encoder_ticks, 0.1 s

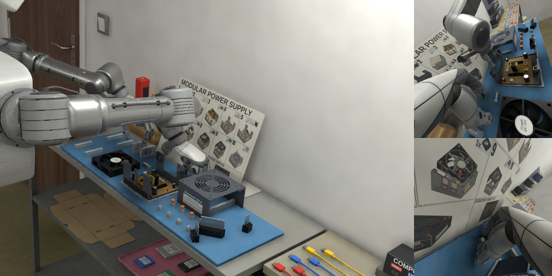R joints 84 16 -97 51 -113 84 -59, 714 -63 20, 0 0 -100, 46 -89 0, 9, tips 17 32 122, 18 69 124, 7 47 80, -11 44 72. L joints 56 60 -66 114 65 -47 18, 636 168 111, 0 0 -100, -64 77 0, 44, tips 14 -21 134, 25 -81 136, 7 -81 136, -11 -43 71. Torso joints 782. Base. Camera -435 -1270 922, 64 65 -41, 74 -67 9
3001,2235,941,2632,757,3003,1377,9,17,32,122,18,69,124,7,47,80,-11,44,72,2689,2736,1295,3340,2783,1510,2252,44,14,-21,134,25,-81,136,7,-81,136,-11,-43,71,782,0,0,2048

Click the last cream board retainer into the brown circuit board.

3001,2233,941,2630,757,3003,1377,8,16,33,121,18,67,124,6,47,80,-11,44,72,2689,2736,1295,3339,2783,1510,2251,44,14,-20,134,25,-82,135,7,-81,136,-11,-43,71,782,0,0,2048
